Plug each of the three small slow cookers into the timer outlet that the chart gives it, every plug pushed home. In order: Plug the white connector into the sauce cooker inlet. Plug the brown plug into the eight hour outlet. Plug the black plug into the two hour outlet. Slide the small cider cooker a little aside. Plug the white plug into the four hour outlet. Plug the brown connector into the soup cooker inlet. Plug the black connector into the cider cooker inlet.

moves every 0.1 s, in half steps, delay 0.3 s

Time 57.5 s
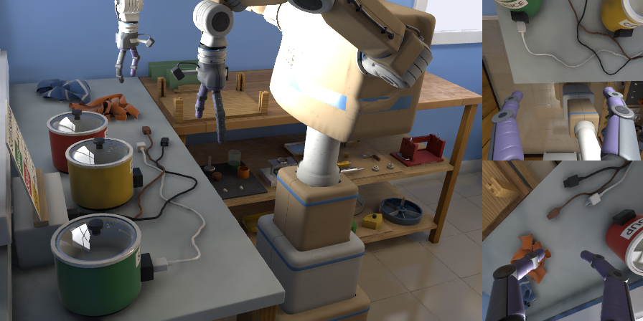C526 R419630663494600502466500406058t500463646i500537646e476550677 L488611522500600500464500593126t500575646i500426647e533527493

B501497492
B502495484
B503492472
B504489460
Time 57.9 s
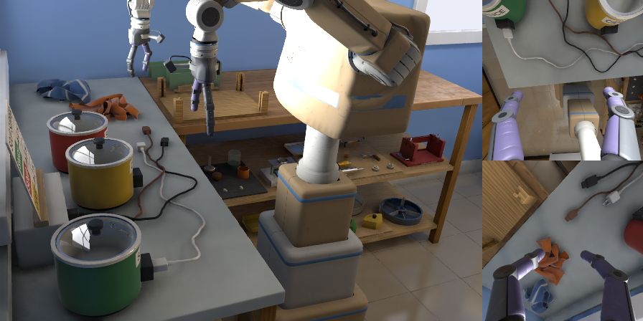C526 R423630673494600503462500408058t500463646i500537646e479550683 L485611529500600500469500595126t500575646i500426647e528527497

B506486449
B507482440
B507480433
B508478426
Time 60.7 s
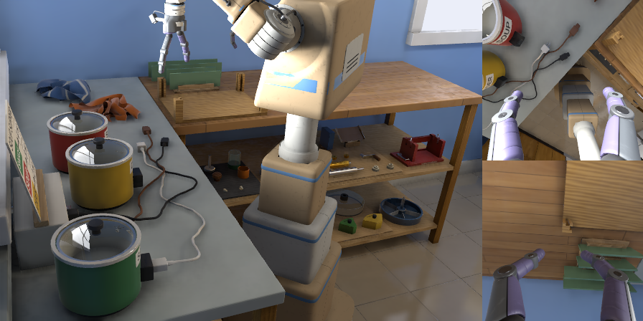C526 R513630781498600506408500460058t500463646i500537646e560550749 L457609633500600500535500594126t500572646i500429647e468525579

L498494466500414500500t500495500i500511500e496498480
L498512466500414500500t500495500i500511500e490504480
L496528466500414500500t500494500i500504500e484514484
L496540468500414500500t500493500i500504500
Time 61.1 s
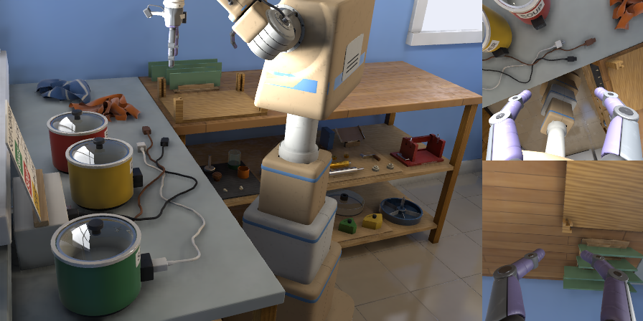C526 R513630781498600506408500460058t500463646i500537646e560550749 L457604628499600500482500598098t500559646i500444647e469522573

L496548466500414500500t500492500i500503500
L496550464500414500500t500501500i500507500
L496550464500414500500t500490500i500523498
L496550460498414500500t500498500i500501500
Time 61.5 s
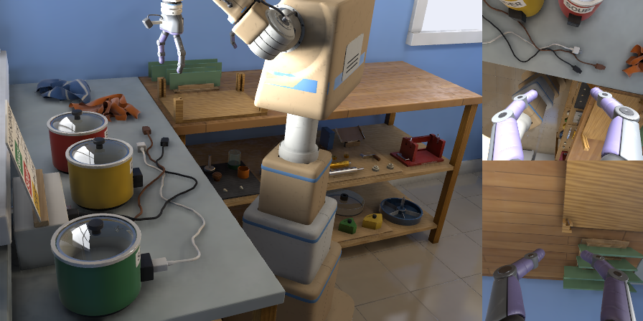C526 R513630781498600506408500460058t500463646i500537646e560550749 L456611621499600499428500570084t500551646i500451647e464527568

L494550454498412500500
L492546446500414500500t500502499e480536462
L490544440502414502500e484530452
L489544432502412502500
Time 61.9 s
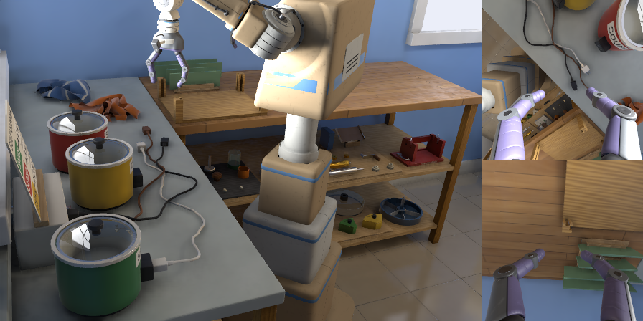C526 R513630781498600506408500460058t500463646i500537646e560550749 L455622614500600498401500514066t500545647i500463647e458536563

L487542428502414500500
L487546422502412500500
L487544422502414500500
L487542422500416502500
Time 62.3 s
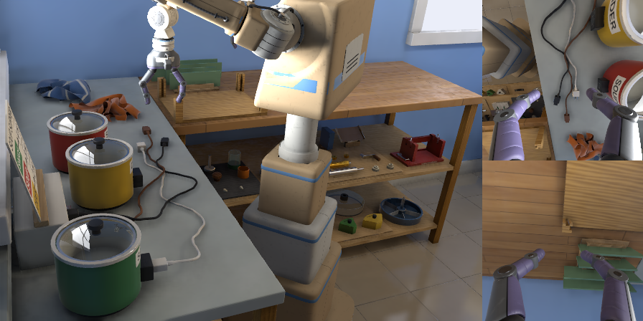C526 R513630781498600506408500460058t500463646i500537646e560550749 L452632601500600499412500453075t500547646i500455647e455543550

L487544420500414502500
L487544422500414502500e513532436
L487542424500418502500
L487538428500422504500
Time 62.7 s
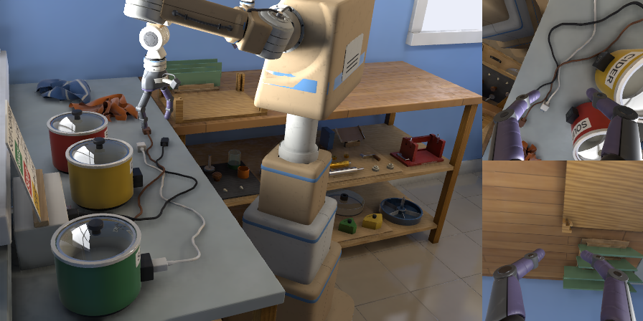C526 R513630781498600506408500460058t500463646i500537646e560550749 L449642585500600500457500410075t500547646i500455647e455552534

L491536432500426504500
L494528446500440506500
L498518464498460508500
L500508482498480506500
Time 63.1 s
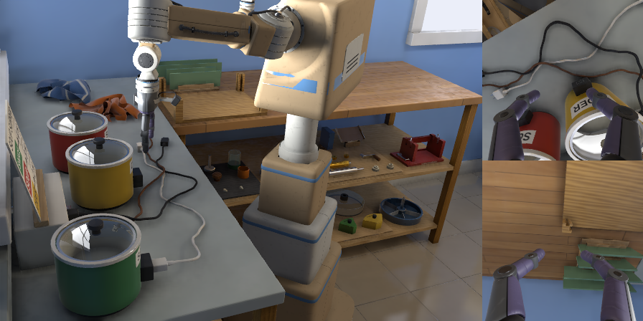C526 R513630781498600506408500460058t500463646i500537646e560550749 L446650572499600500507500400075t500547646i500455647e458557525

hold
hold
hold
hold
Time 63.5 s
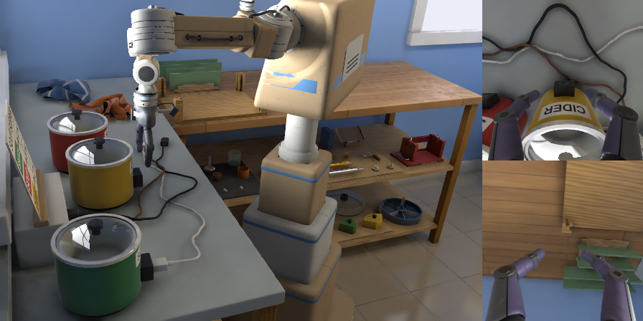C526 R513630781498600506408500460058t500463646i500537646e559550749 L445655563495600499539501408076t500547646i500455647e461561519

L502498500500500500500
hold
hold
hold
hold
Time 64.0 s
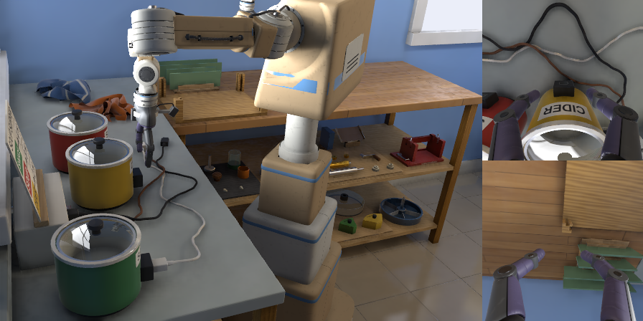C526 R513630781498600506408500460058t500463646i500537646e559550749 L445655564495600498539501408076t500547646i500455647e461561519

hold
L498516494t500494501i500505500
L492536490
L488548490t500495500
L486550490500500500500t500496500i500505500
L488544490t500495500i500505500
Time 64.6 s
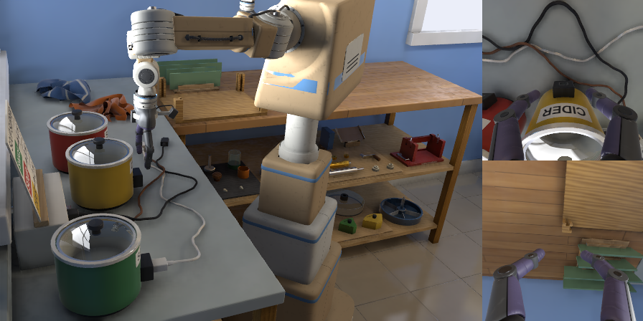C526 R513630781498600506408500460058t500463646i500537646e559550749 L444657563495600498539500408071t500544646i500456647e461562519

L492536492i500505500
L496518496t500495500i500505500
L500506498t500495500i500505500
Lt500495500i500505500
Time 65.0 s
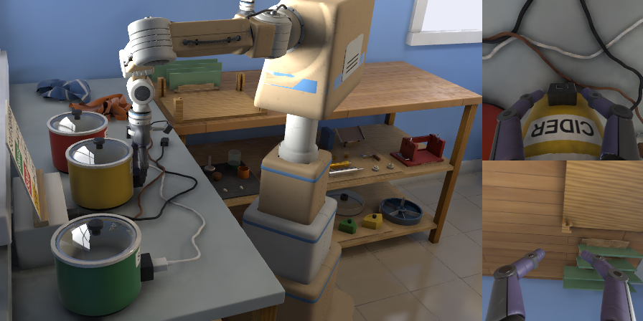C526 R513630781498600506408500460058t500463646i500537646e559550749 L441668561495600498539500408059t500538646i500462647e460567521

Lt500495500i500505500
Lt500494500i500505500
Lt500494500i500501500
Lt500494498i500508498
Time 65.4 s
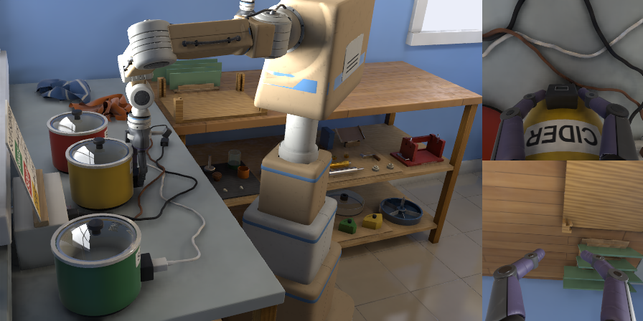C526 R513630781498600506408500460058t500463646i500537646e560550749 L441670561495600498539500408048t500532646i500468647e459568521

Lt500483494i500527491
Lt500473489i500542482
Lt500469487i500546478
L502494500t500469487
L504492500
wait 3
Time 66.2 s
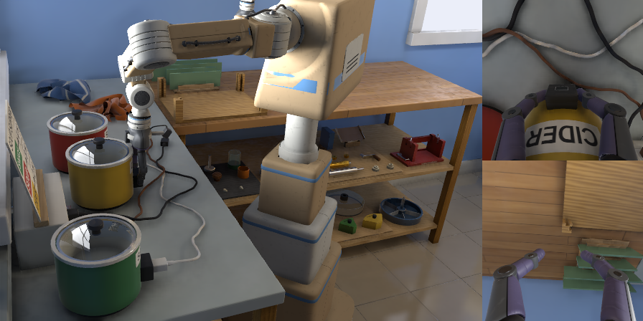C526 R513630781498600506408500460058t500463646i500537646e560550749 L441670561495600498539500408041t500528646i500470646e460568521

L518492506
L532492512
L544492516500502498500
L548492516
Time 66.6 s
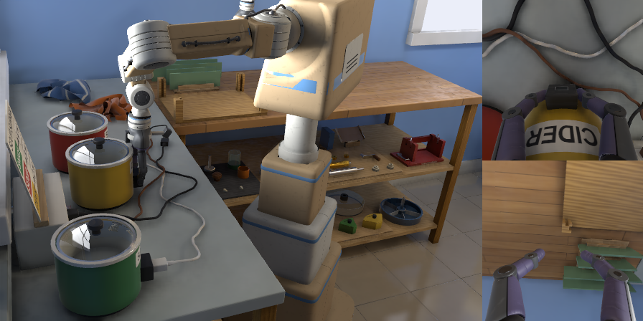C526 R512630781498600506408501460058t500463646i500537646e560550749 L441670561494600498539500408041t500528646i500470646e460568521

L546492518
L540492516
L528492510
hold
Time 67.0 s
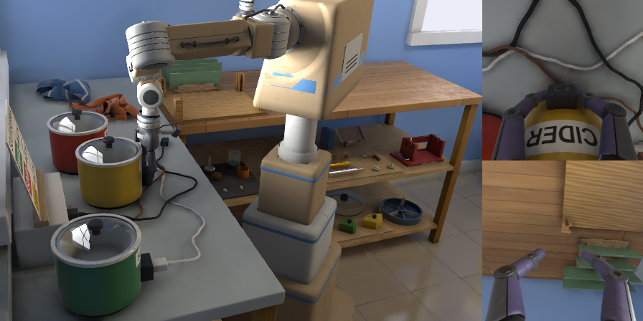C526 R513630781498600506408500460058t500463646i500537646e560550750 L449670564495600498539500408041t500528646i500470646e459569522

hold
L508494502t500476491i500536486
L506496502t500492498i500513497
Lt500501500i500499500
Lt500503500i500497500
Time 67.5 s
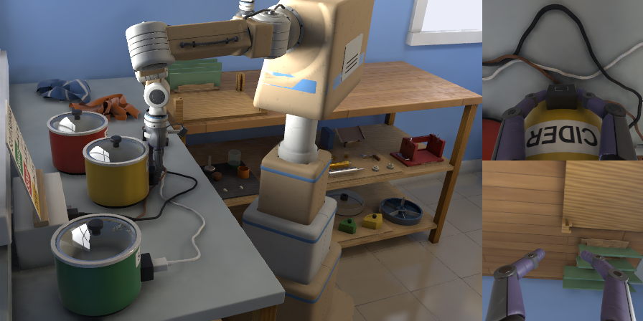C526 R512630781498600506408501460058t500463646i500537646e560550749 L451670565495600498539500408041t500528646i500470646e459569522

Lt500505500i500495500
Lt500510500i500491500
Lt500509500i500493500
Lt500506500i500496500
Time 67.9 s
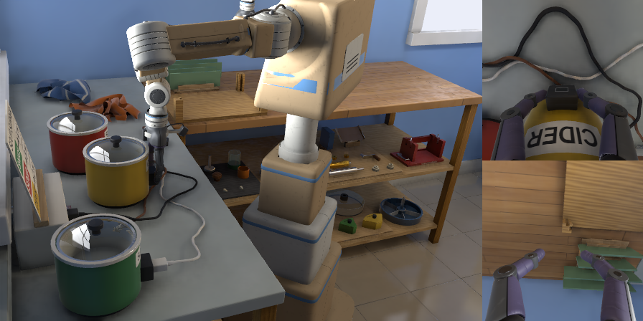C526 R513630781498600506408500460058t500463646i500537646e560550749 L452669565495600498539500408048t500532646i500467647e459569522

L502496498t500499500i500501500
L506482500t500498500
L512462504i500502500
Re494502498 L516440516500500498500e496464510
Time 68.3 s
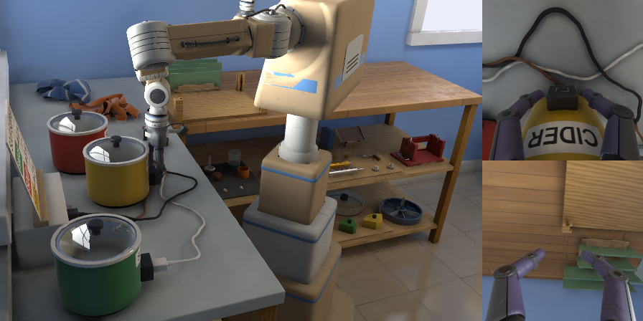C526 R513630781498600506408500460058t500463646i500537646e559550749 L452669565495600498539500408062t500540646i500461647e459569522

L516426530500502496500
L500452558500508496500
L479496590500514494500
L463526606500528494500
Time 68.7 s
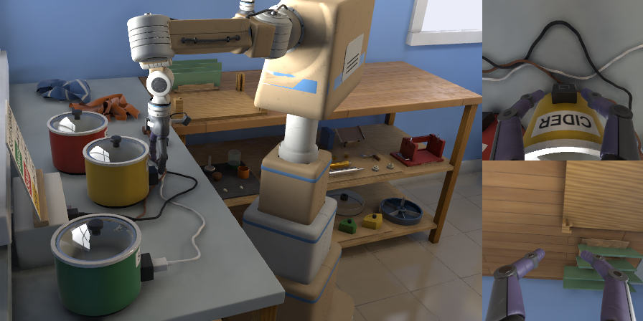C526 R513630781498600506408500460058t500463646i500537646e560550749 L454658569496600499538500408059t500538646i500463647e458563523

L455532606502544496500
L455516594502562500500e483502600
L459496586502578502500
L465480574502586502500
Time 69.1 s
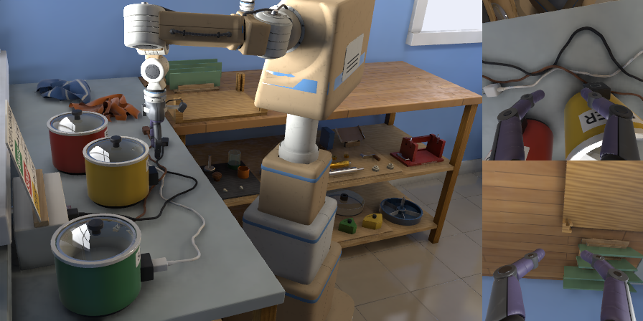C526 R512631781498600506408500460058t500463646i500537646e559550749 L447661589500600499520499402059t500538646i500463647e451564544

L469474566502586502500
L471478564502586504500
L471484564504586504500
L476494562504582504500e511490564
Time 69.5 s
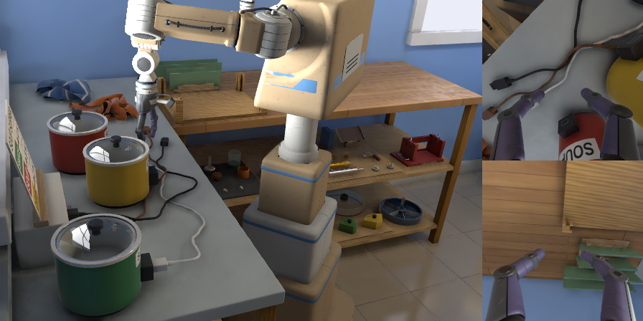C526 R513630781498600506408500460058t500463646i500537646e560550749 L439659606499600500462499408059t500538646i500463647e451561561

L478500560504580504500e513494564
L484504548504564504500e514504554
L490506534504546502500e508520534
L494504518502526502500
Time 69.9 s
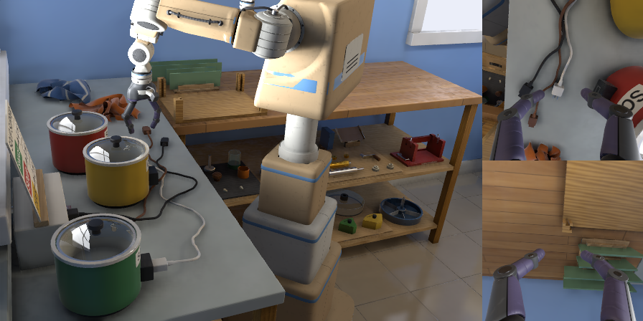C526 R513630781498600506408500460058t500463646i500537646e560550749 L434658620498600503416500446059t500538646i500463647e453559574

L498500504502510502500
hold
hold
hold
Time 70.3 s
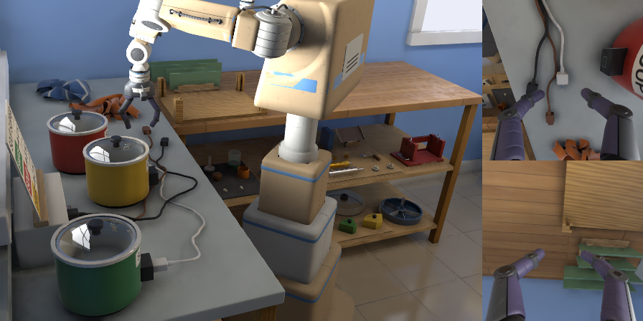C526 R513630781498600506408500460058t500463646i500537646e560550749 L432659625498600504406500466059t500538646i500463647e454561578

hold
L502498494
hold
L502498494
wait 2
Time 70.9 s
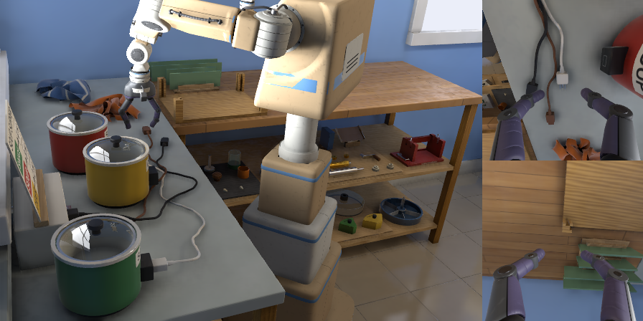C526 R513630781498600506408500460058t500463646i500537646e560550749 L432659625498600505406499466059t500538646i500463647e454561578

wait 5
L502520496t500498500i500502500
L502546496500502498500t500495500i500505500
L502560496
L502564496t500495500i500505500
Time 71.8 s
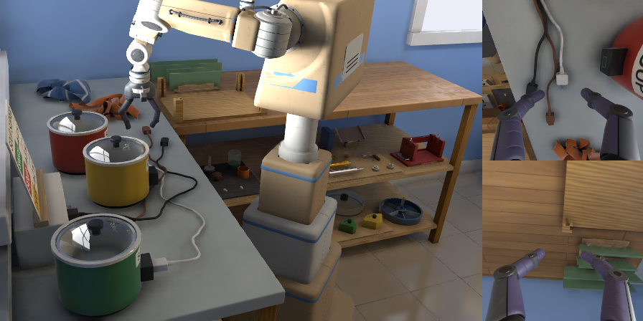C526 R513630781498600506408500460058t500463646i500537646e560550749 L432661625498600505406499466058t500538646i500463647e454562578

L502558496t500495500i500505500e506558514
L504546498t500495500i500505500
L504526496t500495500i500505500
L502508496t500495500i500505500
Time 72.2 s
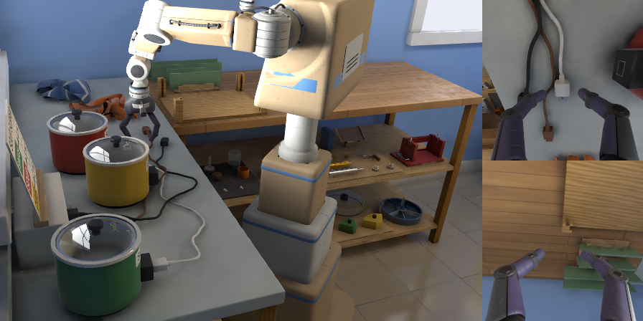C526 R513630781498600506408500460058t500463646i500537646e560550749 L432673624499600504406501466048t500532646i500468647e454569580

Lt500495500i500505500
Lt500495500i500505500
Lt500495500i500505500
Lt500495500i500505500
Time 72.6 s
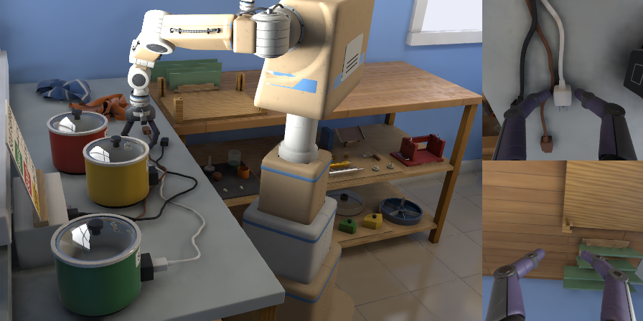C526 R513630781498600506408500460058t500463646i500537646e560550749 L432678624499600505406500467036t500526646i500473647e455576581

Lt500495500i500505500
Lt500501500i500506500
Lt500499499i500503499
Lt500487495i500520492
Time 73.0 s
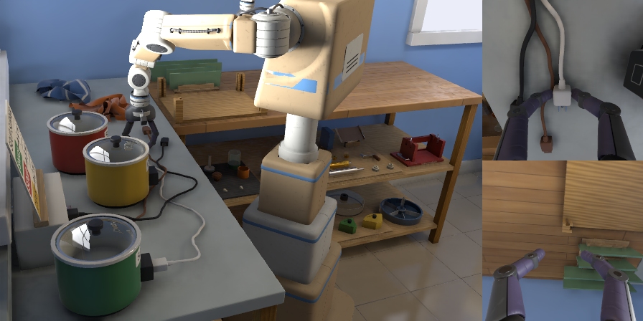C526 R513630781498600506408500460058t500463646i500537646e560550749 L432678624499600505406500466026t500521646i500478647e455576581

Lt500474489i500534483
Lt500468484i500543474
hold
hold
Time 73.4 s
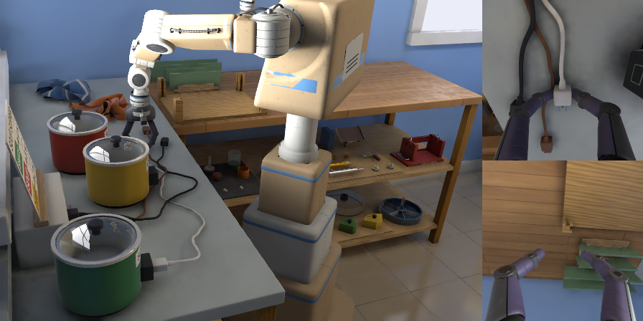C526 R513630781498600506408500460058t500463646i500537646e560550749 L432678624499600505406500466023t500520646i500480646e455576581

hold
L504470492500486500500
L506442484500470500500
L510428470500454500500
L514432460498442500500
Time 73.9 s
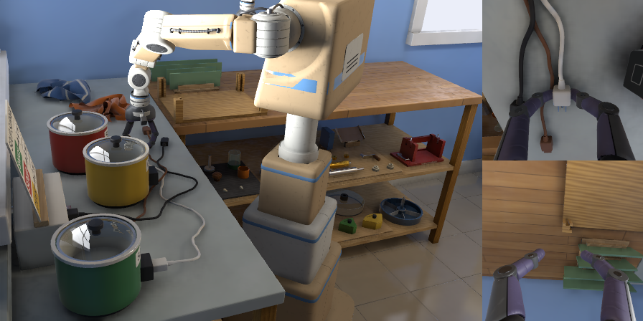C526 R513630781498600506408500460058t500463646i500537646e560550749 L432677624499600505406500466021t500518645i500480646e454574580

L518444452498434498500
L520460450498432496500
L522472446498432496500e492488456
L526482444498434496500
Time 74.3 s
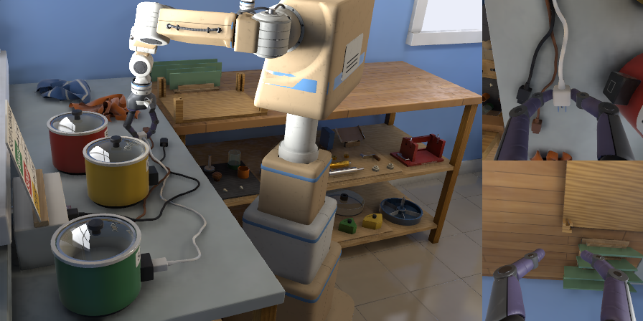C526 R513630781498600506408500460058t500463646i500537646e560550749 L434664618496600503424499435021t500518645i500480646e451567569

L530486440498434494500
L537488434496432492500e500490452
L545490428496436490500e504488448
L553492420496436486500e507494434
